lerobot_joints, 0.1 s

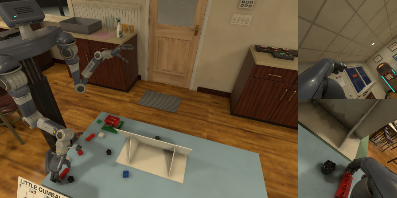R joints 5 1 5 91 -37 -86 81, 377 -369 15, 0 0 -100, 0 -100 0, 73, tips 15 3 124, 24 91 125, 6 91 125, -10 40 66, -21 39 60. L joints 24 6 17 130 43 -39 -31, 467 389 448, 89 24 -37, -36 -9 -93, 96, tips 15 12 123, 21 -106 124, 4 -106 125, -13 -107 122, -28 -104 102. Torso joints 590. Base. Camera 982 -681 955, -25 75 -61, 94 33 3
{"right_j1.pos": 4.7, "right_j2.pos": 1.2, "right_j3.pos": 4.6, "right_j4.pos": 91.3, "right_j5.pos": -36.5, "right_j6.pos": -86.5, "right_j7.pos": 81.1, "right_grip.pos": 76, "right_thumb_x.pos": 15.1, "right_thumb_y.pos": 2.9, "right_thumb_z.pos": 124.2, "right_index_x.pos": 23.7, "right_index_y.pos": 90.5, "right_index_z.pos": 125.2, "right_middle_x.pos": 5.9, "right_middle_y.pos": 91.2, "right_middle_z.pos": 125.1, "right_ring_x.pos": -9.7, "right_ring_y.pos": 40.4, "right_ring_z.pos": 66.3, "right_little_x.pos": -21.3, "right_little_y.pos": 38.9, "right_little_z.pos": 59.5, "left_j1.pos": 24.0, "left_j2.pos": 6.4, "left_j3.pos": 17.3, "left_j4.pos": 130.3, "left_j5.pos": 43.4, "left_j6.pos": -39.2, "left_j7.pos": -31.2, "left_grip.pos": 100, "left_thumb_x.pos": 15.0, "left_thumb_y.pos": 12.0, "left_thumb_z.pos": 123.1, "left_index_x.pos": 21.1, "left_index_y.pos": -105.7, "left_index_z.pos": 124.2, "left_middle_x.pos": 4.0, "left_middle_y.pos": -106.2, "left_middle_z.pos": 125.3, "left_ring_x.pos": -12.5, "left_ring_y.pos": -106.9, "left_ring_z.pos": 121.6, "left_little_x.pos": -28.2, "left_little_y.pos": -104.4, "left_little_z.pos": 102.2, "t1.pos": 590.2, "forward.pos": 0.0, "left.pos": 0.0, "turn_left.pos": 0.0}

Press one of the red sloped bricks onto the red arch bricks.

{"right_j1.pos": 4.8, "right_j2.pos": 1.2, "right_j3.pos": 4.6, "right_j4.pos": 91.3, "right_j5.pos": -36.5, "right_j6.pos": -86.5, "right_j7.pos": 81.1, "right_grip.pos": 47, "right_thumb_x.pos": 15.0, "right_thumb_y.pos": 15.2, "right_thumb_z.pos": 124.2, "right_index_x.pos": 23.7, "right_index_y.pos": 78.5, "right_index_z.pos": 125.2, "right_middle_x.pos": 5.9, "right_middle_y.pos": 79.8, "right_middle_z.pos": 125.1, "right_ring_x.pos": -9.7, "right_ring_y.pos": 40.4, "right_ring_z.pos": 66.6, "right_little_x.pos": -20.7, "right_little_y.pos": 38.9, "right_little_z.pos": 59.5, "left_j1.pos": 24.0, "left_j2.pos": 6.4, "left_j3.pos": 17.3, "left_j4.pos": 130.3, "left_j5.pos": 43.4, "left_j6.pos": -39.2, "left_j7.pos": -31.2, "left_grip.pos": 100, "left_thumb_x.pos": 15.0, "left_thumb_y.pos": 12.0, "left_thumb_z.pos": 123.1, "left_index_x.pos": 21.1, "left_index_y.pos": -105.7, "left_index_z.pos": 124.2, "left_middle_x.pos": 4.0, "left_middle_y.pos": -106.2, "left_middle_z.pos": 125.3, "left_ring_x.pos": -12.6, "left_ring_y.pos": -106.9, "left_ring_z.pos": 121.5, "left_little_x.pos": -28.2, "left_little_y.pos": -104.4, "left_little_z.pos": 102.2, "t1.pos": 590.2, "forward.pos": 0.0, "left.pos": -0.1, "turn_left.pos": 0.0}
